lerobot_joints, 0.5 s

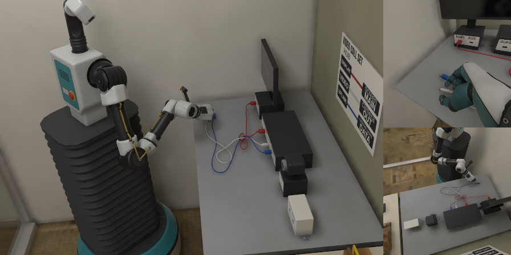R joints -11 21 128 21 -58 57, 436 -228 50, 32 59 -74, 88 -48 -1, 12, tips 15 28 124, 15 66 125, 6 44 74, -10 40 66, -22 39 60. Torso joints 319. Base. Camera -685 -1566 1192, 50 65 -57, 74 -66 -10
{"j1.pos": -11.2, "j2.pos": 20.7, "j3.pos": 128.2, "j4.pos": 21.2, "j5.pos": -58.2, "j6.pos": 56.7, "grip.pos": 12, "thumb_x.pos": 15.0, "thumb_y.pos": 27.9, "thumb_z.pos": 124.2, "index_x.pos": 15.1, "index_y.pos": 65.5, "index_z.pos": 125.0, "middle_x.pos": 6.3, "middle_y.pos": 43.7, "middle_z.pos": 74.0, "ring_x.pos": -9.6, "ring_y.pos": 40.4, "ring_z.pos": 65.7, "little_x.pos": -21.5, "little_y.pos": 39.4, "little_z.pos": 59.8, "t1.pos": 319.3, "forward.pos": 0.0, "left.pos": 0.0, "turn_left.pos": 0.0}

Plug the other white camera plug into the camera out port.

{"j1.pos": -8.8, "j2.pos": 18.6, "j3.pos": 122.2, "j4.pos": 22.7, "j5.pos": -55.2, "j6.pos": 52.0, "grip.pos": 12, "thumb_x.pos": 15.0, "thumb_y.pos": 27.9, "thumb_z.pos": 124.3, "index_x.pos": 14.8, "index_y.pos": 66.1, "index_z.pos": 125.1, "middle_x.pos": 6.2, "middle_y.pos": 43.7, "middle_z.pos": 73.9, "ring_x.pos": -9.7, "ring_y.pos": 40.9, "ring_z.pos": 65.2, "little_x.pos": -21.1, "little_y.pos": 39.2, "little_z.pos": 59.1, "t1.pos": 319.3, "forward.pos": 0.0, "left.pos": -0.1, "turn_left.pos": 0.0}
